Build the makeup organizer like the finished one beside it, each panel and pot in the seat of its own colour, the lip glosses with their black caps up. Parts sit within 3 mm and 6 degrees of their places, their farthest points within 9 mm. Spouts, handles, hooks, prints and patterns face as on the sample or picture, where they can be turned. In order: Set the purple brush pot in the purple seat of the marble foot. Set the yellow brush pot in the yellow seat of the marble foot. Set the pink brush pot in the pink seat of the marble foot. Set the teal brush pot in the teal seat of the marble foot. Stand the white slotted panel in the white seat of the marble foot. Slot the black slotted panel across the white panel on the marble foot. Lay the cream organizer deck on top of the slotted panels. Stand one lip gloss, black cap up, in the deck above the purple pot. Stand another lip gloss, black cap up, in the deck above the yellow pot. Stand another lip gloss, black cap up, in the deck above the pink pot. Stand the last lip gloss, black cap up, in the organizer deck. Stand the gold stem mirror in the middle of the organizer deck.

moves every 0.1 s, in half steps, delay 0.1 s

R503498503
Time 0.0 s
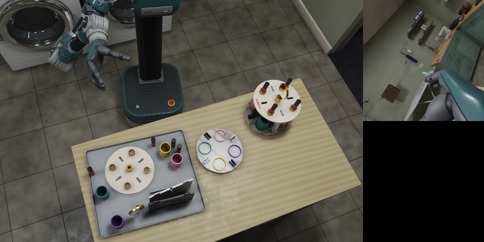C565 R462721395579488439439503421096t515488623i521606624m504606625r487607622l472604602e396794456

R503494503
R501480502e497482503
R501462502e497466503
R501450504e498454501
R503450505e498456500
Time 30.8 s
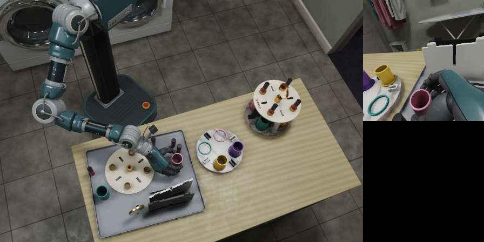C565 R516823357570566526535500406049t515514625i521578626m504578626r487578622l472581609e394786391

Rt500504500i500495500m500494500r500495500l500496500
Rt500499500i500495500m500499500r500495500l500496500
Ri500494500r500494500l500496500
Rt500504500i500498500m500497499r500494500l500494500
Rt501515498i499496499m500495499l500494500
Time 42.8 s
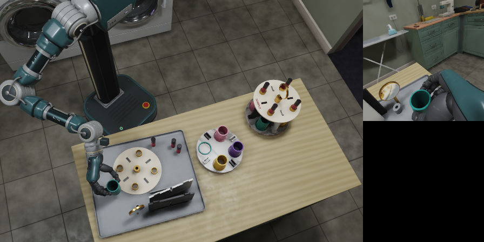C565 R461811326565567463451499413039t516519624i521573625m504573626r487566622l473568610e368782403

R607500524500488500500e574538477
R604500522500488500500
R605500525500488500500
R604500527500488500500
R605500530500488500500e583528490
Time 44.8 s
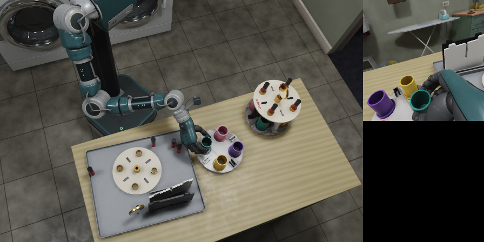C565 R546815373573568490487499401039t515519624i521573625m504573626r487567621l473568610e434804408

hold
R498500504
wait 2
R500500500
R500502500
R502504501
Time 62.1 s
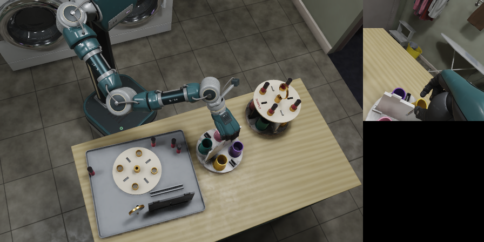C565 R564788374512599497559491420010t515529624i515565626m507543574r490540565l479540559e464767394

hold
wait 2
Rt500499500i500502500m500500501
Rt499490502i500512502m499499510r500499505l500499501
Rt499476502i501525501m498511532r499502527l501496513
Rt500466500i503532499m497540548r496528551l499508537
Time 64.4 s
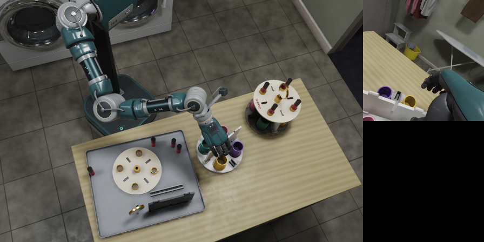C565 R551788360524597504553491416056t515512624i521581625m504586625r487586621l473583610e448773387

R422506426512510482500i500488500m500488500r500488500l500489500e413516476
R422508426512512482500t500509500i500488500m500488500r500488500l500489500e415512481
R422508426513512480500t500508500i500493500m500488500r500488500l500496500e419512486
R421508427513512480500t500502500i500495500m500489500r500493500l500495500e423510490
R419508427512510482500t500503500i500497500m500495500r500495500
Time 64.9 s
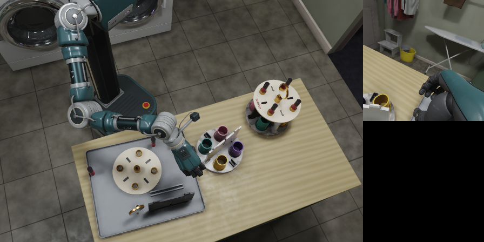C565 R531790340541590512542493410026t515527624i521567625m504568625r487568621l472570610e426776383

R420506425512510482500i500498500m501500500r500497500
R422508426512512482500t500510498i500495499m500500499
R422508426512512482500t500501500i500499500m500499500
R423508428512510482500t500507498i500496499m500497499
R430506437511510483500t500497501i500502501m500499501
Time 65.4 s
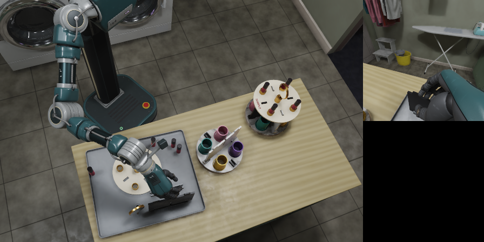C565 R511792320557580517532497405018t515531624i521563625m504565625r487565621l472567610e410777382

R442504448510508485500m500499500
R460502465506506489500
R476502478504504493500i500501500
R490500493
hold
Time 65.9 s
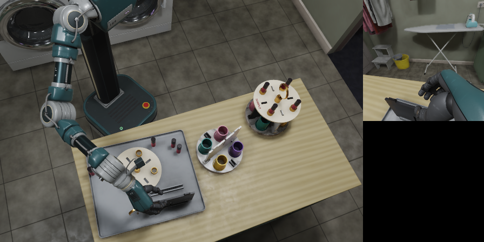C565 R501793311565574519527500404020t515529624i521565626m504565625r487565621l472567610e406777383

hold
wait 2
R500504504497498501500
R503510504496496500500
R506522506496494500500
R508530507495494497500
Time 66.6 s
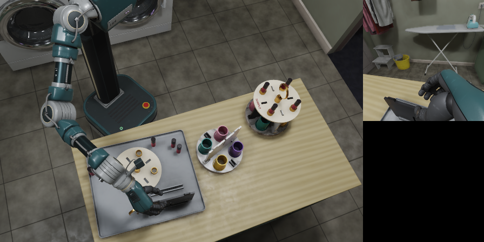C565 R502795311564574518530498405020t515529624i521565626m504565625r487565621l472567610e406778383

R508534507496494498500
R507534504
R509534505
R510534507498500499500
R508532507
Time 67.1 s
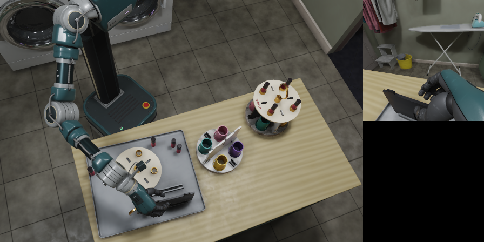C565 R504805311564574519532496405020t515529624i521565626m504565625r487565621l472567610e408781385

R506528506t500503500i500496500m500498501r500497500l500496500
R504520505t500505500i500494500m500496501r500495500l500494500
R503512504t500505500i500494500m500495500l500494500
R503504504t500505500i500494500m500494500r500495500l500494500
Rt500505500i500494500m500494500r500495500l500494500
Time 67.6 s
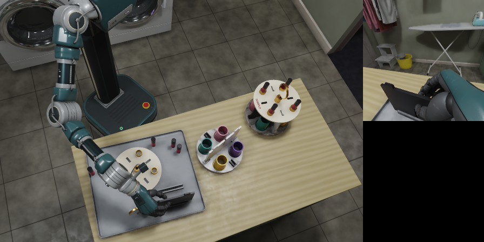C565 R505810312565574518532496405010t515534625i521558626m504560626r487560622l472561610e409783386

Rt500505500i500494500m500495500r500495500l500494500
Rt500505500i500494500m500494500r500495500l501494500
Rt500502499i500497499m500499499r500494500l501494500
Rt501514495i499491496m500497498r500493500
Rt503526488i499485493m501495496
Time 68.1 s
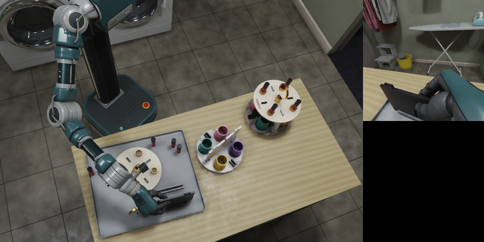C565 R505810312565574518532495405003t515535625i521553626m504554625r487552622l473552610e410783386

Rt504535483i499484492m501492496r501496498
Rm500494497r501495498
R500492504i496482491m500492497r501494497l500498500
R500482504r501496498
R499470502t501534484i493482492r501495498
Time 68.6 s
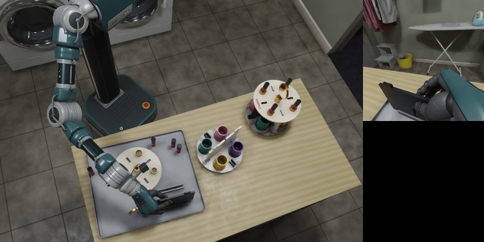C565 R505809312564574518532496405000t516538624i521553626m504553625r487551622l472550610e409783386

R498458504t503533484l501498499
R502446505500502500500e498478487
R511440508500506500500
R533440515500512500500i500477489
R553446524498518499500
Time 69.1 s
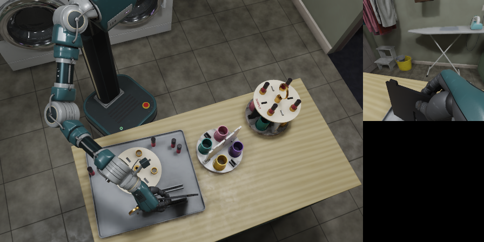C565 R508796313565574516528495404000t517539624i520556627m504552625r488548621l473548609e410779384

R574450536498526499500t501531485
R587454545496532500500
R593452555496536500500
R590452560496538500500
R584452568495540497500
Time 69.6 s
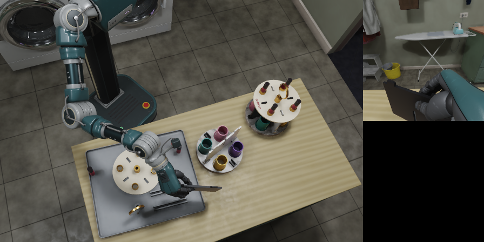C565 R530784323567574496501493400000t517539624i522555626m504552625r487549622l473548609e429781386

R578452574495540497500
R572450580494540499500
R567448586494540499500
R559452593496540500500t499531484i497478490e602476539
R551454598496538500500e597470544
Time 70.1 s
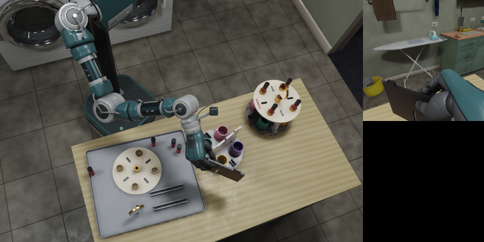C565 R549772343561573469467488406000t517539624i522555626m504552625r487549622l473548609e456780396

R542460603496538500500e593470551
R537470607496538500500e588472559
R530486608496536500500e579476564
R524500602496534500500e564476558
R516514584497526501500e543478539
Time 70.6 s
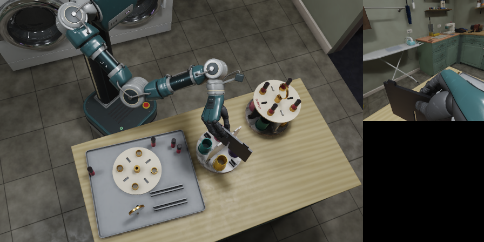C565 R558766369548571448438485423000t517539624i521555627m504552625r487549622l473548609e477773410

R509522559497518501500e527482522
R503520531500510500500e511490508
R500516513e504496502
Re501498498
R498502504500500500500t498530485i498477489m501492496
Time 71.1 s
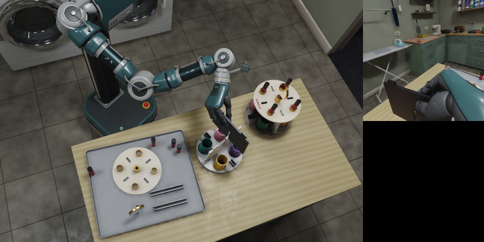C565 R559770377543570443432484429000t517539624i521555627m504552625r487549622l473548609e480771413

hold
hold
R501500503499498502500
R502502501498498504500e499490493
R500504500499496506500e500486488
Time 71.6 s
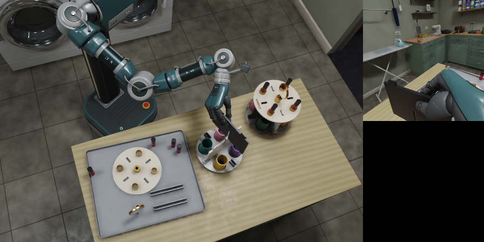C565 R559771377542571443432483428000t516539624i520555626m505552625r487549621l473548609e480770412

R500504500498496508500
R502504501498496508500
R503504504499498506500
hold
hold
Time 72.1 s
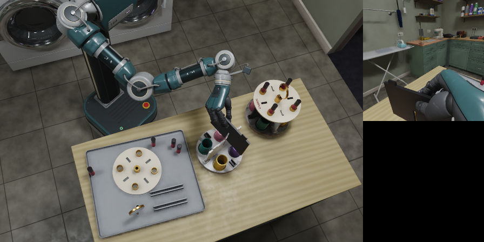C565 R559772376540573444435479427000t516539624i520555626m505552625r487549621l473548609e480769411

hold
R499498502
R499500502500498500500
R499504502
R499506502
R499508502498500499500
R500510504t497530485e499500497
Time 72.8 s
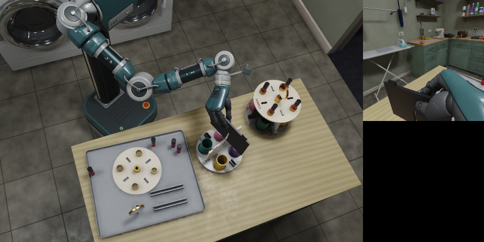C565 R560773376540573444436479426000t516539624i520555626m505552625r487549621l473548609e479770411

R500510504
R499508502
R498510504
R498512504
R499514502
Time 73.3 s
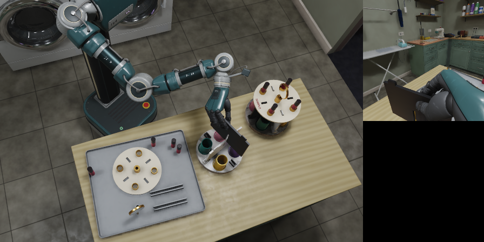C565 R559776376540572444436479427000t516539624i520555626m505552625r487549622l473548609e478771411

R500514500
R499512502
R499512502
R499512502
R499512502
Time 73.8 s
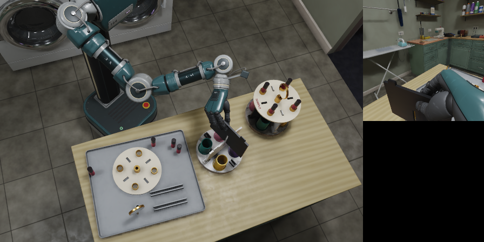C565 R559780376540572444436479426000t516539624i520555626m505552625r487549622l473548609e478773411

R499512502
R499512502
R499512502
R499512502t496529486m500491495
R501512503
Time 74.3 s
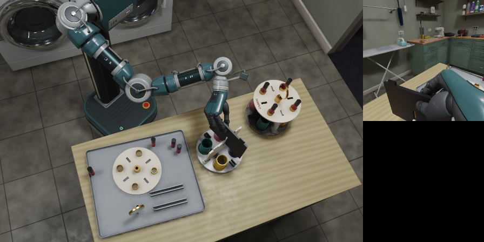C565 R559783376540572444436479426000t516539624i520555626m505552625r487549622l473548609e477774412

R501512503
R500512504
R498512504
R499512502
R500512500
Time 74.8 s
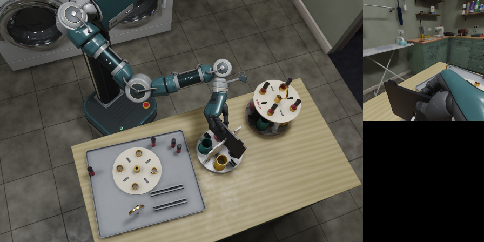C565 R559786376540572444436479426000t516539624i520555626m504552624r487549621l473548609e477776412

R499512502
R499510502
R499510502
R499512502
R501512503
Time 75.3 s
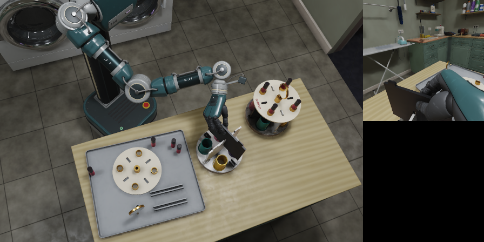C565 R559789376540572444436479426000t516539624i520555626m504552624r487549621l473548609e476777413

R501510503
R498512504
R498512504
R499510502
R501512503
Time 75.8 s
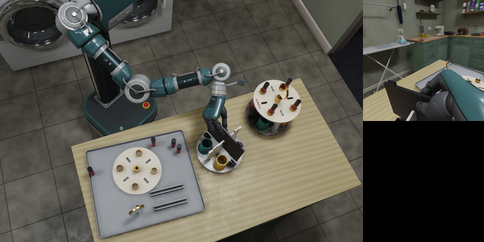C565 R559792376540572444436479426000t516539624i520555626m504552624r487549621l473548609e476778413

R501512503
R499512502
R499512502
R498514504
R500512504
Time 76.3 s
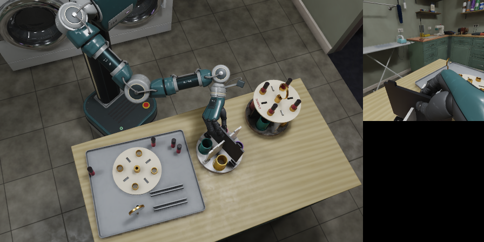C565 R559795376540572444436479426000t516539624i520555626m504552624r487549621l473548609e475780414

R501512503
R501512503
R499512502
R499512502e501498498
R499512502
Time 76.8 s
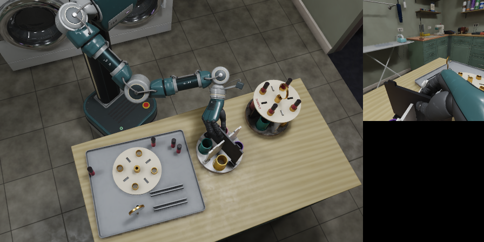C565 R559798376540572444436479426000t516539624i520555626m504552624r487549621l473548609e475781414

R499510502
R499508502t495529486m501492496r501498499
R499506502
R500504504
hold
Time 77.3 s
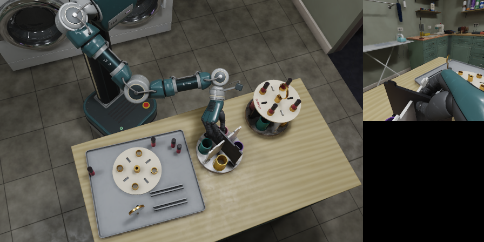C565 R559801376540572444436479426000t516539624i520555626m505552625r488549622l473548609e475781415

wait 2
R499500502
R498502504
R498504504501500498500
R499508502
R499510502
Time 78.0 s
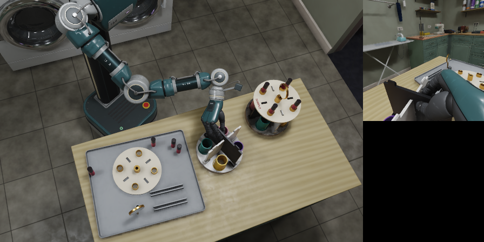C565 R559801377541572444435480426000t516539624i520555626m505552625r488549622l473548609e474782415

R499512502e503496499
R501512503e504494497
R502512501
R499512502
R499510502
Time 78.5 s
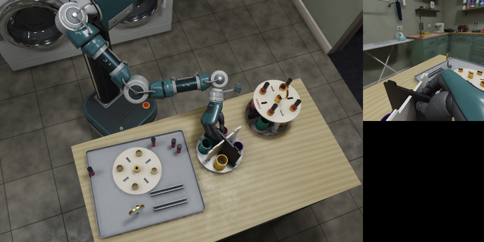C565 R559805377541572444435480426000t515539624i520555626m505552625r488549622l473548609e474782415

R499510502
R501510503
R501510503
R501510503e504494497
R501512503
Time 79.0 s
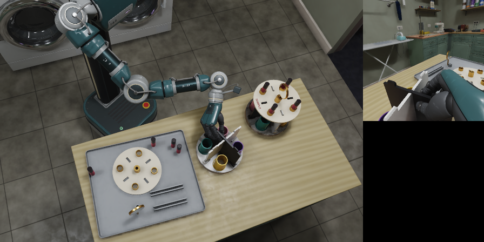C565 R559806377541572444435480427000t516539624i520555626m505552625r488549622l473548609e474782415

hold
Ri499477489m500491495r500499499
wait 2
R499504502t497515495i499488496m500495498r500499500
R499498502500500500500t499500500i499500500m500500501r500499500
Rt500499500i499501500m500501500r500501500l500501500
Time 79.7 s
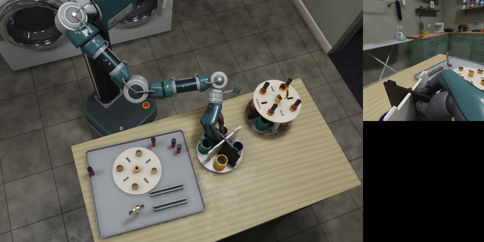C565 R559806377541572444435480427001t516538625i521556627m505553625r488550622l473548609e474781414

R501498503t500499500i499501500m500502500r500502500l500502500
Rt499498499i500502499m500502499r500503500l500503500
Rt499498500i500502500m501503500r500503500l500504500
Rt499491500i500510499m500509500r500510500l499511501
Rt499493500i500509499m500509501l499513501
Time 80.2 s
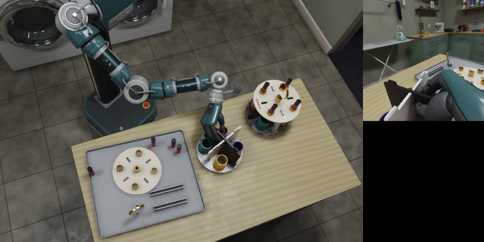C565 R559806377541572444435480426009t516534625i520560627m505557625r488555621l473553609e474781414

Ri500505499r500508500l500509500
Rr500506500l501506499
R498496504m499501500l500505499
R497490505i501499500
R494478506
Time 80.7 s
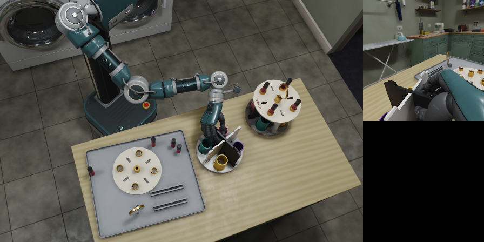C565 R559805377541572444435480427021t515529624i521565626m504564625r488565621l473566609e474781414

R493462508
R494450511
R493444512
R494446511
R496460507e506480489
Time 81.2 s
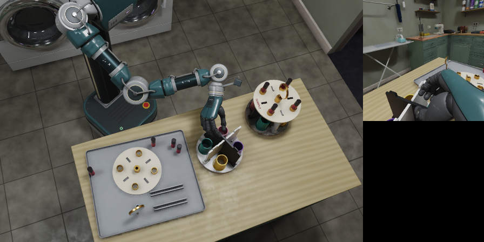C565 R557793379541572444435480427021t515529624i521565626m504564625r488565621l472567609e474779412

R498476504
R498488504500500500500
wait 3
Ri500501500
Rt500492502i499511502m500494496r500496498l500499500
Rt500478502i497525502m501482479r501483486l503489496
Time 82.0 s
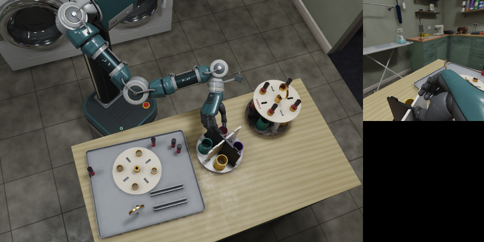C565 R557790379541572444435480426021t515529624i521565626m504564625r488565621l472567609e474777410

Rt500468500i496535499m502481463r502473466l507475482
Rt500467497i495528497m502487460r502480454l507473463
Ri496518496m501495472r501493463l504484460
Rm500498488l501495471
Rt500496499m500499494r500500494l500500488
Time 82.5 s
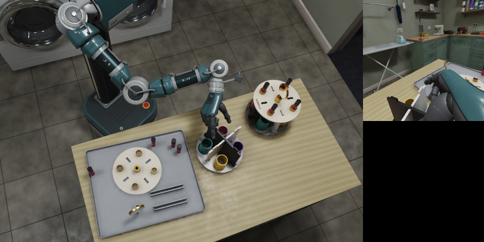C565 R557790379541572444435480426068t515490624i516604624m506543579r490540572l479538569e474777410

Rm500501496r500499496
Rr500500498l500500498
R496498500t500510501i500495501r500501497l500501497
R488498498502496501500t500515502i500490502l500501497
R469498490503490499500t500515501i500489501
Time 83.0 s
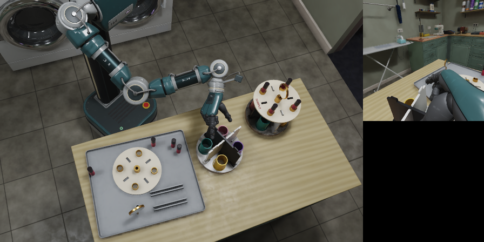C565 R557790379541572444435480426065t515493624i515603625m506544575r490540567l479539561e473777409

R446496482503484499500t500512500i500487500
R425494471505478498500t500510500i500488500
R410494465507472499500t500512500i500488500e386524429
R398494461507468499500t500512500i500487500e368516428
R396492462505468498500t500501500i500498500e357508436
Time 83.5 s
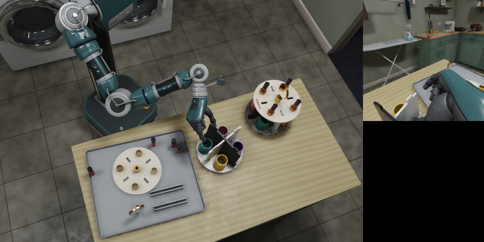C565 R540789372551574457450485415036t515512625i515583625m506544574r490540566l479539560e448783394

R397494462505468498500t501510499i501489499m500500498r500500498l500500499e352500449
R401502464505468498500t500501500i500497500m501500500r501500500l501500500e347490460
R404514464506468501500t500502500i500495500r500500501
R407528466506470501500t500504499i500494499r500500501
R412540466505472498500t501517497i501483497m500500497r500500497l500500498
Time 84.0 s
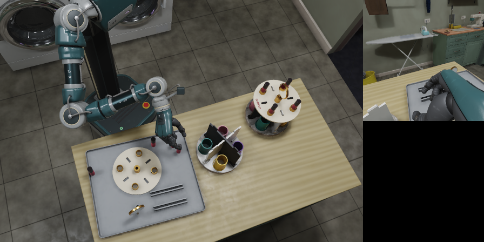C565 R514790363562575478477490403026t515518624i515575625m507544574r490540566l479539560e408780385

R415552468505472498500t500502500i500499500m499500500r500500499l499500500e350442503
R417560469505472498500t500496501i500506501r500500501
R419562469505474498500i499510502r500500502l500500501
R419562469505474498500
R420560468505474498500
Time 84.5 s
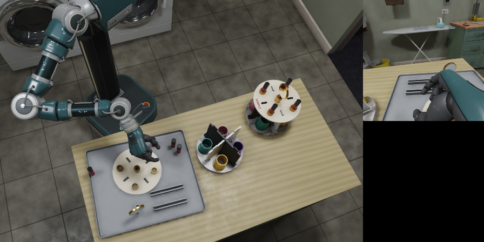C565 R492805355566575497500496400023t515520625i515573625m506544574r490540566l478539560e375763387

R423558470504474500500
R432552474504476500500
R446540482504482500500
R465526490503488499500
R481514494
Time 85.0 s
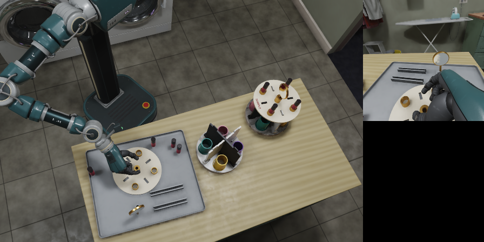C565 R474818348565575513520500402024t515520625i515574626m506544574r490540566l479539560e366749389

R494504499500498500500
hold
hold
hold
R500504504
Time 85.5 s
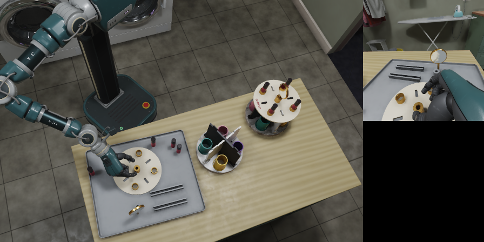C565 R473819347565574515522500402024t515520625i515574626m506544574r490540566l479539560e366749389

R502512505
R506522506
R509530505
R509532505
R507530504t500505500i500497500
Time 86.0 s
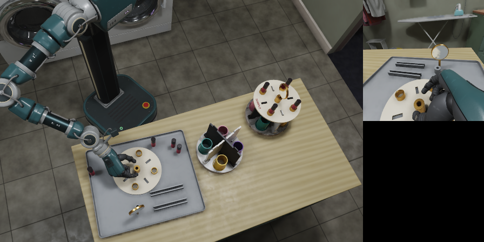C565 R474826348565574515522500402024t515520625i515574626m506544574r490540566l479539560e367755390

R507522504t500507500i500494500
R503514504
R503506504t500505500i500494500
Rt500505500i500494500
Rt500502500i500494500
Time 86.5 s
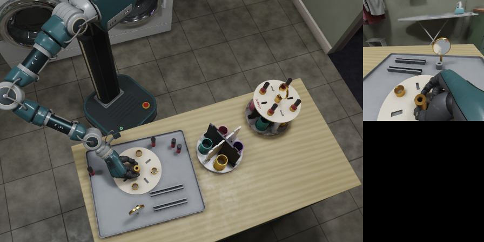C565 R475829348565574515522500402013t515527625i515567626m506544574r490540566l479539560e368758390

R499498502t500499500i500494500
Rt500502499i500497499
Rt500512497i501490497m500500499r500500498l500500499
Rt502521494i503483494m500500497r500500497l501500497
Rt502525492i503478492
Rm500500497r500500497
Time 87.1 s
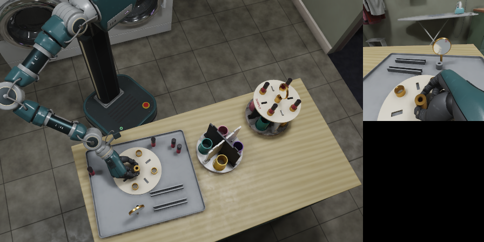C565 R475829348565574515522500402009t515529624i516563625m506544572r490540564l479539557e368758390

Ri504477491m500500497r500500497l501500497
Rm500500497
Rm500500497r500500497
R499496502i502478491m500500497r500500497l500500498
hold
